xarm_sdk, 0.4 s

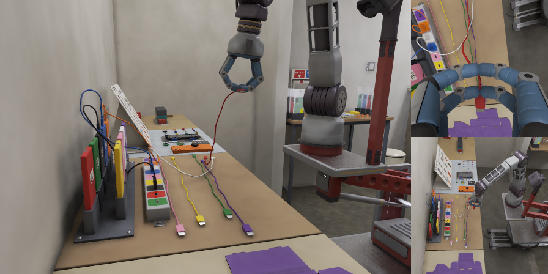R 739 226 266, 11 -12 -99, -97 19 -14, 0, tips 19 -6 132, 18 5 133, -18 8 131, -18 -7 131. Base. Camera 1008 977 310, -23 -95 -21, -97 23 0
arm.set_servo_cartesian([738.6, 225.6, 266.2, -172.2, -5.7, -101.9])
arm.set_gripper_position(0)
arm.move_thumb(18.6, -6.1, 132.2)
arm.move_index(18.4, 5.0, 132.6)
arm.move_middle(-18.4, 7.8, 130.9)
arm.move_ring(-18.4, -7.3, 130.9)
base.move(0.0, 0.0, 0.0)

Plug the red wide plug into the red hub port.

arm.set_servo_cartesian([741.4, 162.7, 369.8, -167.5, -5.7, -98.4])
arm.set_gripper_position(3)
arm.move_thumb(18.6, -0.7, 128.8)
arm.move_index(18.4, -4.2, 127.3)
arm.move_middle(-18.4, 1.9, 128.0)
arm.move_ring(-18.4, -1.4, 128.1)
base.move(-0.2, 0.0, 0.0)
